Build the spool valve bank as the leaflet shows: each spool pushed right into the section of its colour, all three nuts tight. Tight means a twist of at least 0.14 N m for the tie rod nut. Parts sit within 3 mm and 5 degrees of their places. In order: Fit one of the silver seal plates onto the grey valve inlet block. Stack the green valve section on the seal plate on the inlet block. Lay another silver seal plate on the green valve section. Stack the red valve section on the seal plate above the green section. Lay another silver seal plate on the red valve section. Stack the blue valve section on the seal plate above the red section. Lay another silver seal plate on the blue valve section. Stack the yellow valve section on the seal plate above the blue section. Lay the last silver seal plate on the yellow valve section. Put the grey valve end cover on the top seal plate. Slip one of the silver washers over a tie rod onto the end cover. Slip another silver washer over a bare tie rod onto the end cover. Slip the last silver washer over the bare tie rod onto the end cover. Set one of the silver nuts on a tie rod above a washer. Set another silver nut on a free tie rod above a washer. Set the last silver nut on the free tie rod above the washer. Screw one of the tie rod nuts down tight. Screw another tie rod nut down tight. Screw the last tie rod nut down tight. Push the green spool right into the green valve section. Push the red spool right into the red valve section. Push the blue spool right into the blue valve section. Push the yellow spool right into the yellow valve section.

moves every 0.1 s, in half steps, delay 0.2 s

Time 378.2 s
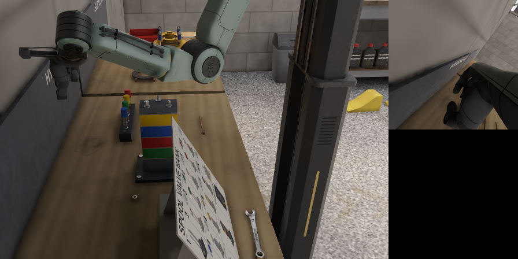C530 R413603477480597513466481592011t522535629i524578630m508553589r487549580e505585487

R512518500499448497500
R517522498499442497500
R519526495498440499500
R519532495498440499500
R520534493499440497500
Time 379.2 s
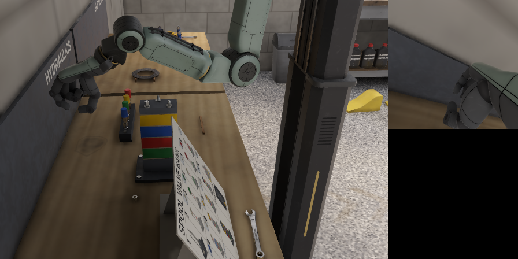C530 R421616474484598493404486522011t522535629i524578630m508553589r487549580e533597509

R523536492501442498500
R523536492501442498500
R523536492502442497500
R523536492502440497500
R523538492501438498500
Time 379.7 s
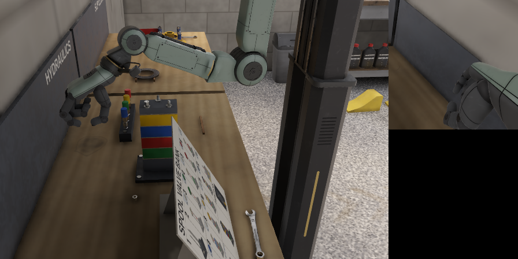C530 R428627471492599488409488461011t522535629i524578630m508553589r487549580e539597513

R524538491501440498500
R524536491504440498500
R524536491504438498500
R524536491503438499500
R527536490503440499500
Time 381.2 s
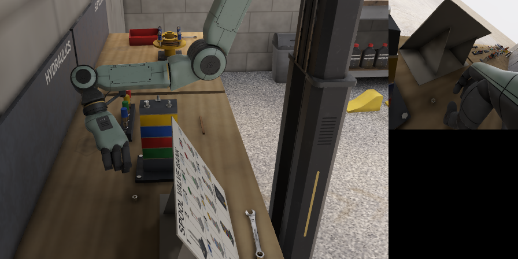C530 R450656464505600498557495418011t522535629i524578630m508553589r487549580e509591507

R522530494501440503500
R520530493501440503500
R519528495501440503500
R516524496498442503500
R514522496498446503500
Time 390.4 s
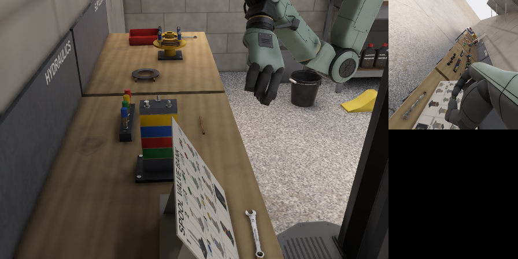C530 R536598452485599493507494400001t522541629i525568630m508554576r487551567e602594511

R411526571505510496500
R408526571503510495500
R408526571503512495500
R408526571503512495500
R411528571504512493500
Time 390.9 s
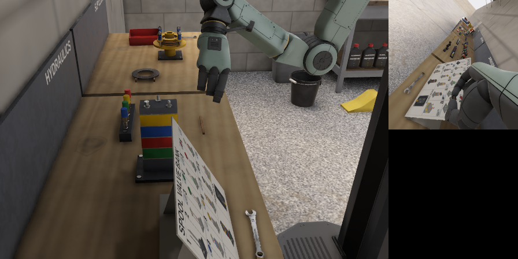C530 R511606472491600496497496400001t522541629i525568630m508554576r487551567e587589515

R414526568504512493500
R424522560503512495500
R434520550502510497500
R456522532503508499500
R477522516
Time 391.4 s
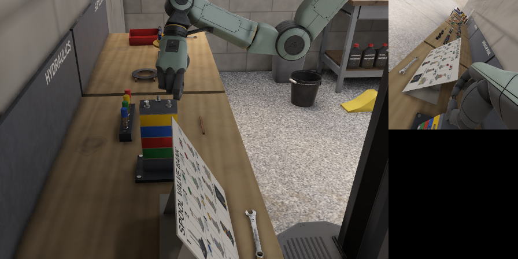C530 R488613491499600499485499401001t522541629i525568630m508554576r487551567e570580521

R492514507502502501500t501504498
hold
hold
R502504497
R504506498
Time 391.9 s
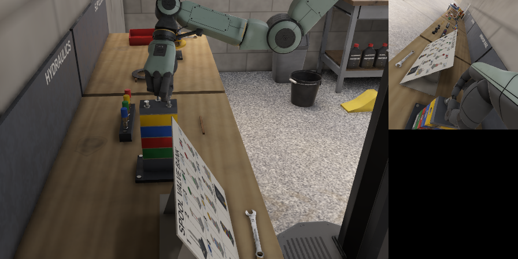C530 R481617496500600500482500402001t523541629i525568630m508554576r487551567e565577523

R503506499
R501504498
R500506500
R500506500
R500506500
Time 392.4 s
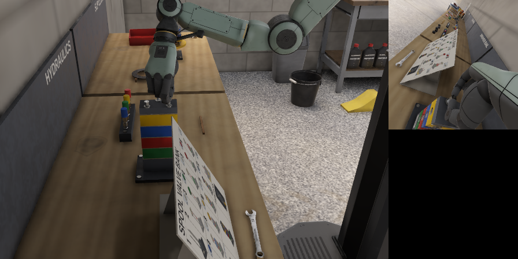C530 R481619495500600500482500402001t523541629i525568630m508554576r487551567e566577523

R500506500
hold
hold
hold
R502502501
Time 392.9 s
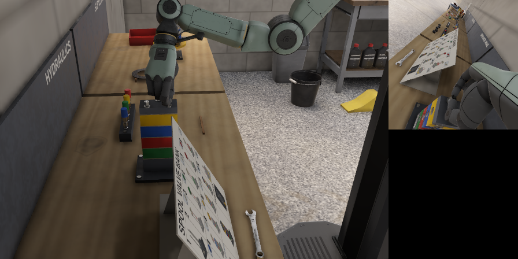C530 R481620496500600500482500402001t523541629i525568630m508554576r487551567e566577523

R500506500
R500508500
R500506500502504501500
R500504500502522501500
R502502501500544500500
R502500501499562502500
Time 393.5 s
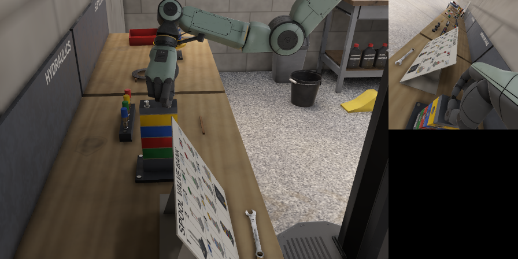C530 R481622496500600501478501402002t523540629i525568630m508554576r487551567e567578523

R502500501499574502500
R503500502500576500500
R502502501500574500500
R502502501499570502500
R504500500501568503500
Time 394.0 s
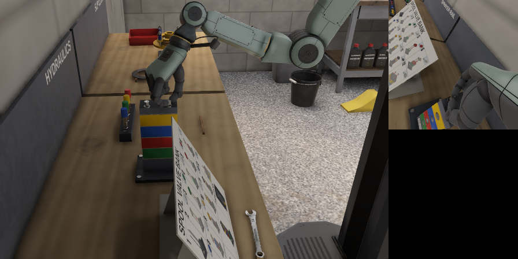C530 R482622496500600500425500434002t522540629i525568630m508554576r487551567e582587521

R504500500502568501500
R503502499500568500500
R503500499500566500500
R503500499502552501500
R503500499502526501500
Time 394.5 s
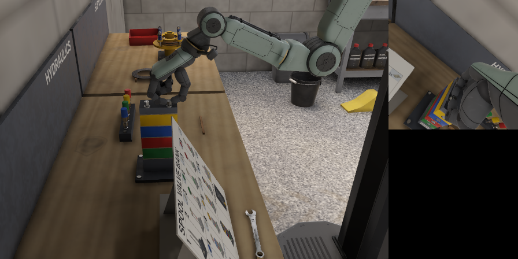C530 R482622497500600500401500487002t522540629i525568630m508554576r487551567e593591516

R501500498500508500500
hold
hold
Rt501502499i500497499
Rt500501500i500499500
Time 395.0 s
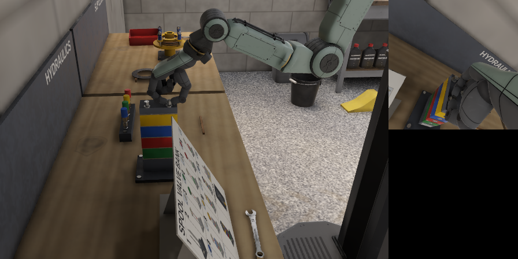C530 R482622497499600500401499512002t522541629i525568630m508554576r487551567e593592514

Rt500499500i500501500
hold
Rt500499500i500501500
Rt500498500i500501500
Rt500495500i499505500
Rt500494500i499508500m500499506r500498505
Rt500497500i499506500m500498509r500499506
Rm500498509r500499506
R500494500t500501500m500500507r500499507
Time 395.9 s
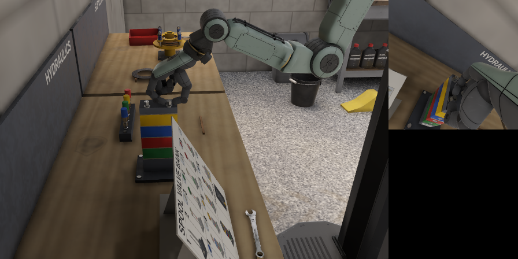C530 R482622497499600500401499512010t522535629i524575631m508553578r487551568e593592514

R500478500r500499506
R498462503500504500500r500499505
R497450510501510498500m500500501
R496446514499516497500
R497454517499518497500
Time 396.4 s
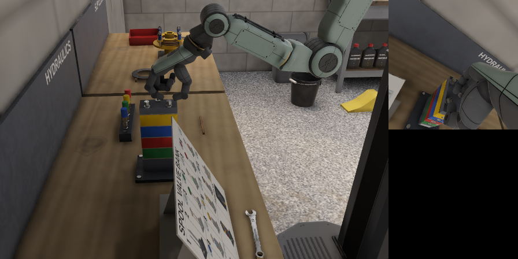C530 R482618497499600500401499512011t522535629i523578631m508552588r487549578e592591513

R496472514501514498500
R498488508
R502498501501502498500
hold
hold
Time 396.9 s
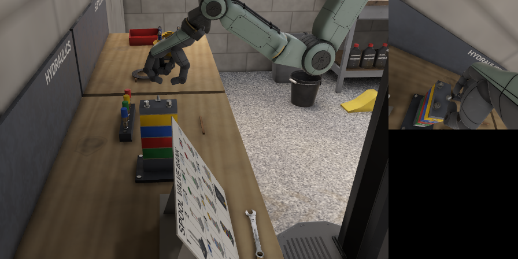C530 R481607500500600500403500525011t522535629i523578631m508552589r487548580e587589512

B502500500
B509500500
B520500500
B531500500
B540500500
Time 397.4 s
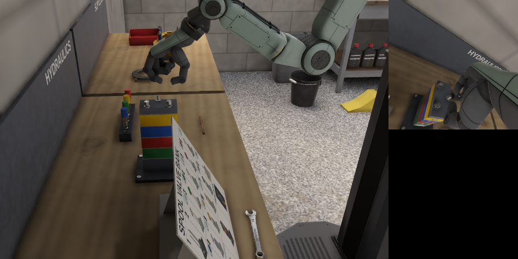C530 R481607500501600500403501525011t522535629i523578631m508552589r487548580e585589512

B547500500
R496502500 B552500501
B555500501
B556500500
B556500500
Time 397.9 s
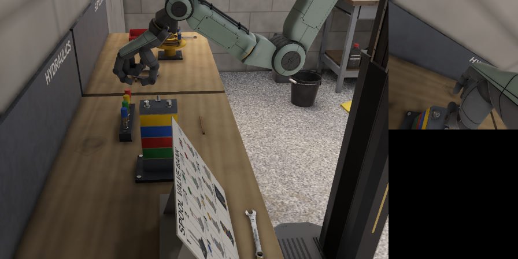C530 R457607498501600500403501525011t522535629i523578631m508552589r487548580e562589510

B552500501
B547500501
B539500500
B530500500
B520500500
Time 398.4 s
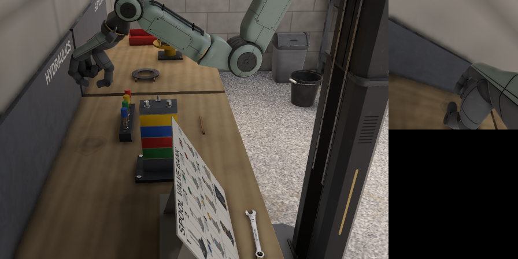C530 R427608495501600500403501525011t522535629i523578631m508552589r487548580e533589508

B509500500
B501500507
B499500520
B500500531
R500500496 B500500533
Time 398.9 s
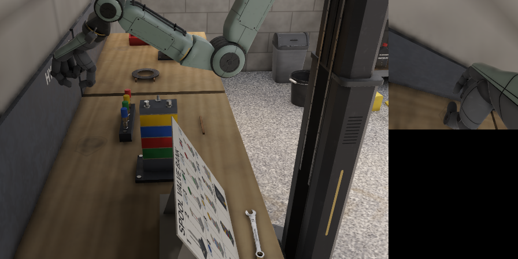C530 R418608494501600500403501524011t522535629i523578631m508552589r487548580e523589507

B500500523
R497502501
R501500506
hold
hold
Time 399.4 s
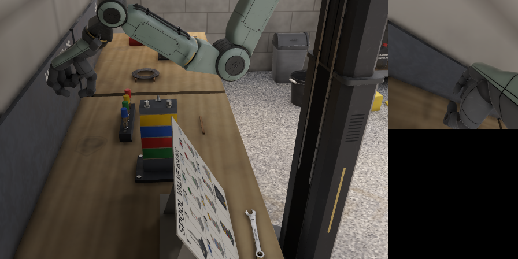C530 R421608478501600501401501516011t522535629i523578631m508552589r487548580e525589501

hold
hold
R504508508500514500500
R508516520500528500500
R516530533500542500500
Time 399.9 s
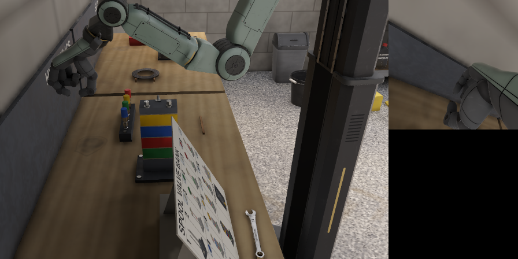C530 R421607479501600500401501516011t522535629i523578631m508552589r487548580e525589501

R522544548500552500500
R528554557502558501500
R530558561503562500500
R532560565501562498500
R534560566500562500500
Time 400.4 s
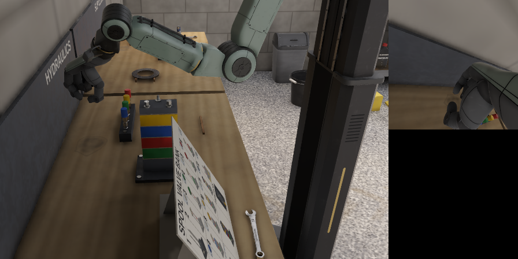C530 R426617490501600500416501555011t522535629i523578631m508552589r487548580e530591502

R537562566503562500500
R538562564503562500500
R536560563501562498500
R536560563501562498500
R536560560500562500500
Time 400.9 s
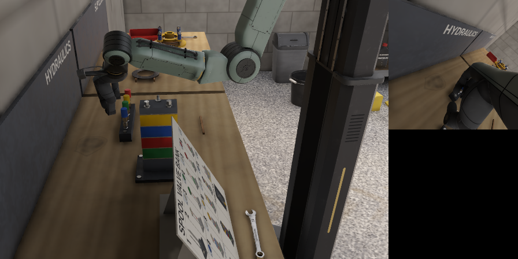C530 R436634508500600500462501593011t522535629i523578631m508552589r487548580e533592504

R537558558500562500500
R538558557501562498500
R539558552501560498500
R537556548502560501500
R535556544502562501500
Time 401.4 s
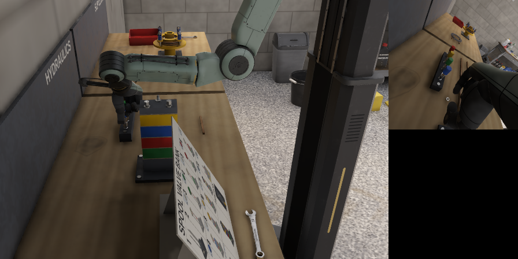C530 R446651525500600499521501598011t522535629i523578631m508552589r487548580e529591508

R531554539501560498500
R526552533501556498500
R516546519500542500500
R507536507500528500500
R503518502500514500500
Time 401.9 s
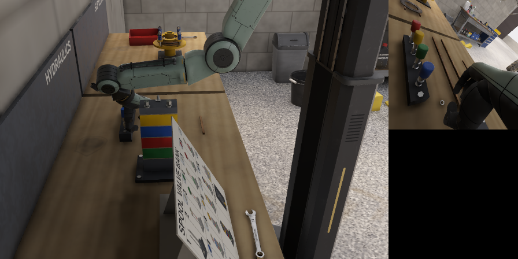C530 R455667537500600500571500570011t522535629i523578631m508552589r487548580e519587513

hold
hold
R500500500
hold
R500502500
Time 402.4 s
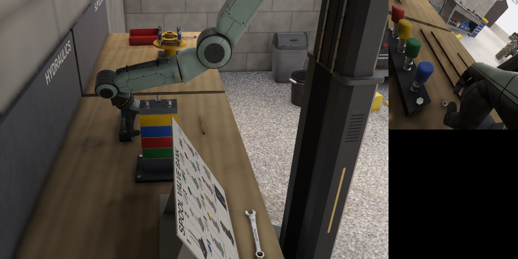C530 R456671538500600500580500560011t522535629i523578631m508552589r487548580e515585514

R500514500
R500530500
R500536500
R500534500
R500530500
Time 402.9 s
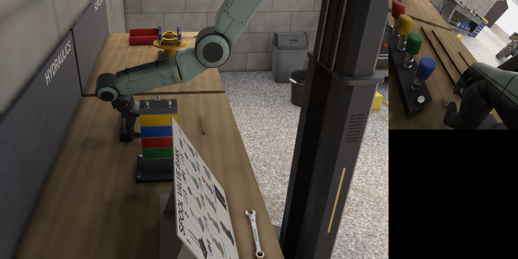C530 R456675538500600500580500560011t522535629i523578631m508552589r487548580e513584514

R497524500
R500518500
R500510500
hold
hold
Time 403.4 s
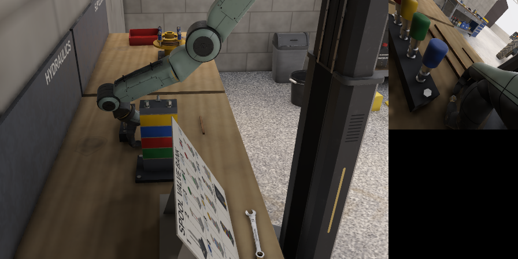C530 R456683538500600500580500561011t522535629i523578631m508552589r487548580e507580514

hold
R500504500
R500506500
Ri500501501
hold
hold
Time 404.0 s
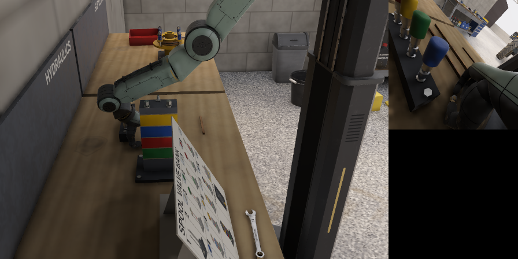C530 R456683538500600500580500560011t522535629i523577630m508552589r487548580e506579514

Rt500503500i500498501
R500504500t500505500i500496501
hold
Ri500496501
Ri500496501
Ri500496501
Rt500502500i500496501
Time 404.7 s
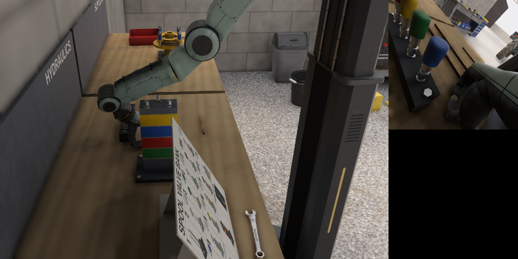C530 R456683538500600500580500560004t522539628i524573630m508552589r487548580e506579514

Rt500503500i500496501
Rt500500499i500499500
Rt501502498i500498499m500500498r500500497
Rt501504497i501497498m500500496r500500496
Rt501504498
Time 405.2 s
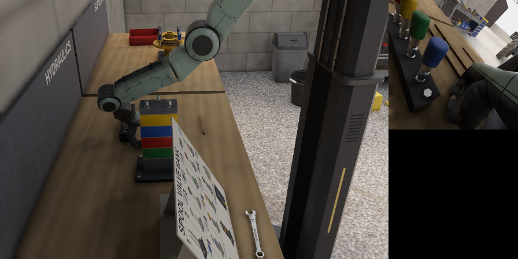C530 R456683538500600501580500560001t522540629i524569630m508552589r487548580e506579514

Rt501505499i501496499m500500496r500500497
R498502499m500500496r500500497
R498498499m500500496r500500497
R498492499m500500496r500501497
R500478500i500495498m500500496r500501497
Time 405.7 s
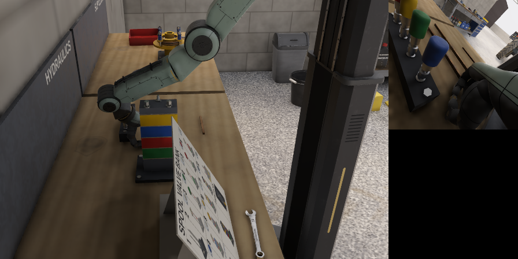C530 R456683538500600500580500560000t522542628i525569630m508552583r487548574e506579514

R502462501
R500450503m500501497r500501497
R501448508
R501452526
R503458547m500501499r500502499
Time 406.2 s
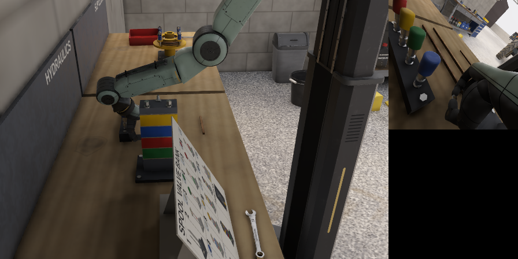C530 R456676538500600500580500561000t522542628i524569630m508553577r487550570e513584514

R505466555
R503472551
R501482533
R501492513
hold
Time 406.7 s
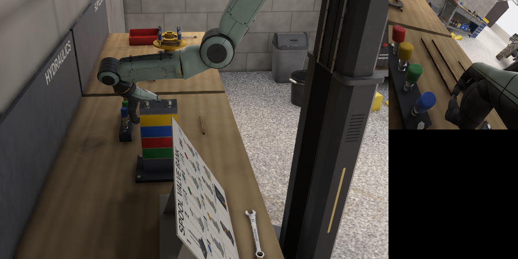C530 R457665549500600500580501561001t522542628i524569630m508554576r487552568e518586518

hold
R500500500 B496500501
B486500504
B473500508
B461500511
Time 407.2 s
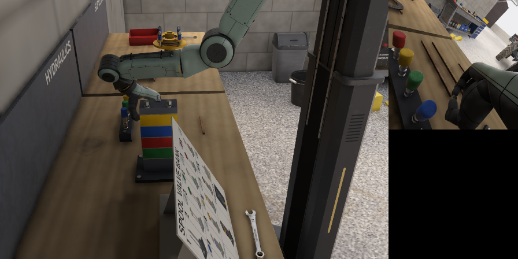C530 R457664551500600500580500561001t522542628i524569630m508554576r487552568e518586519

B454499513
B453499513
B458500510
B467500507
B480500507
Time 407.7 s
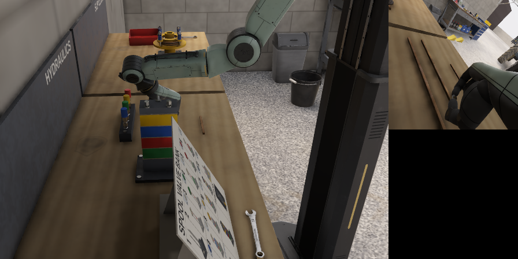C530 R477663549500600500577500564001t522542628i524569630m508554576r487552568e539586520

B491500502
B489500493
B476500482
B463501474
R514494505 B455501468
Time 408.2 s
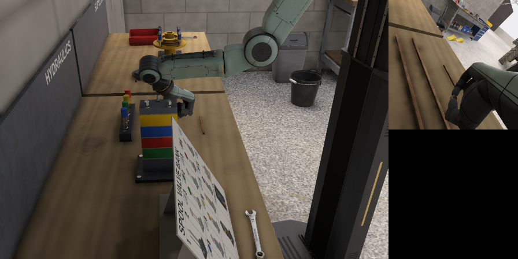C530 R487664551500600500576500565001t522542628i524569630m508554576r487552568e550586522

B452501468
B455501471
B465501476
B478500485
R494502499 B491500495
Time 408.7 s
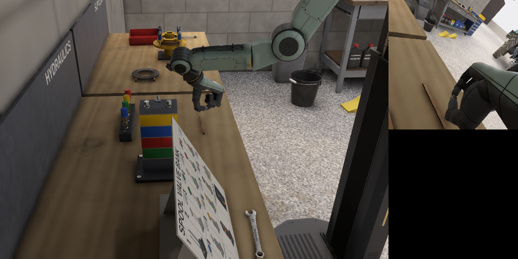C530 R516663569499600500583500556001t522542628i524569630m508554576r487552568e574586533

hold
hold
hold
hold
hold
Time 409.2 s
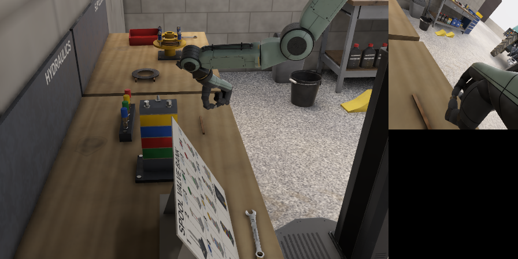C530 R521664573500600500585500553001t522542628i524569630m508554576r487552568e580586536

hold
hold
R498500499500498500500
R499498497500486500500
R499494495500472500500
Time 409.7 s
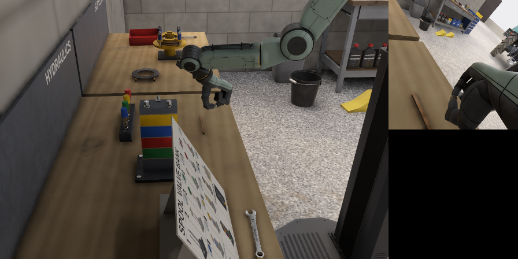C530 R522664573500600500584500554001t522542628i524569630m508554576r487552568e580586536

R493488489500458500500
R485480482500448500500
R482474475500442500500t500504499
R480470472502438501500
R477468468502438501500
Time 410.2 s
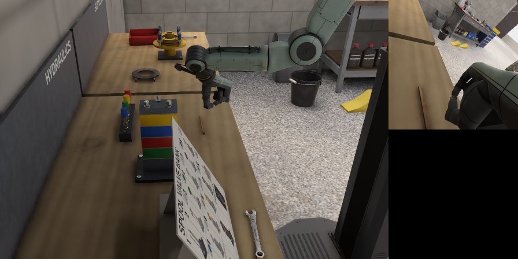C530 R520661570500600500564500577001t522542628i524569630m508554576r487552568e587590532

R476466465500438500500
R473464463500438500500
R471464462500438500500
R472464460499438502500
R472464460499438502500
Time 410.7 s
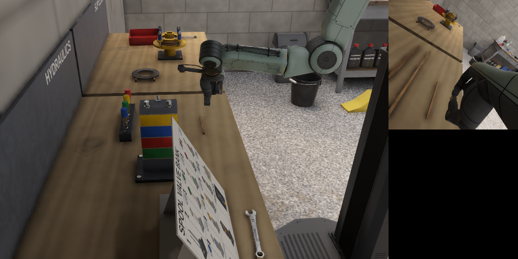C530 R513652561501600500509500600001t522541628i524569630m508554576r487552568e600594527

R471464459500438500500
R469464458500438500500
R469464458499440502500
R467464457497440501500
R468464456498438499500
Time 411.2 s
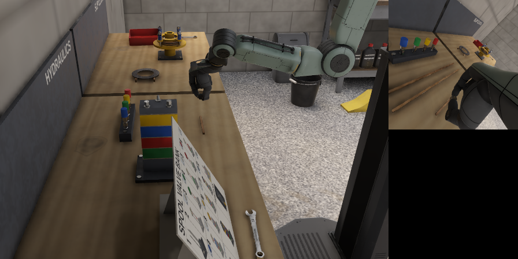C530 R505641550501600501451499587001t522541628i524569630m508554576r487552568e608596526

R468466456500438500500
R468466456497438501500
R467466457497438501500
R467466457497438501500
R466468455497438501500
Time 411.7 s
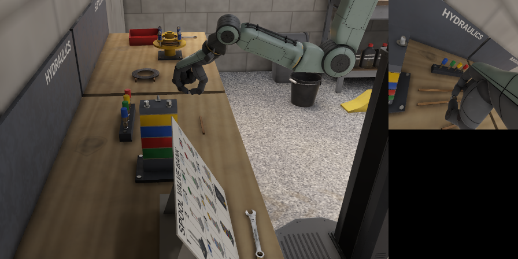C530 R496631537501600501411500545001t522541628i524569630m508554576r487552568e608596526

R468470456498438499500
R468470456498438499500
R467472457498438499500
R467474457497438498500
R467474457497438498500
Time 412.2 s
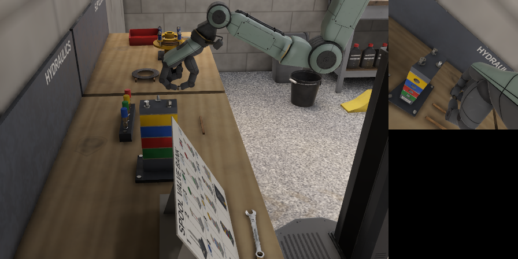C530 R487622525500600502401500486001t522541628i524569630m508554576r487552568e598594528

R469476458498438499500
R471480459498436499500
R472482460497436498500
R473486463497438498500
R475492467498440499500
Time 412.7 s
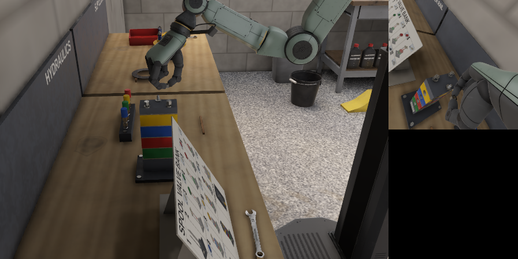C530 R479616513499600502426501432001t522541628i524569630m508554576r487552568e579586530

R480498474498444499500
R487504483498452499500
R493512491498466499500
R499518497498480499500
R500512500500492500500
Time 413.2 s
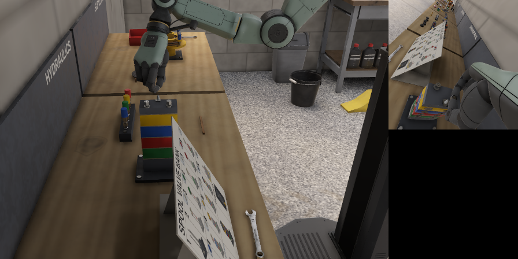C530 R473615505500600500473500404001t522541628i524569630m508554576r487552568e560574530

R500504500
hold
hold
R503504502
R505508503
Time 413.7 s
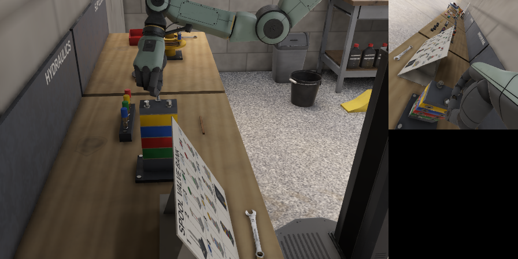C530 R473617504500600500482500402001t522541628i524569630m508554576r487552568e558572530

R503508502
R500506500
R500506500
R500506500
R500506500
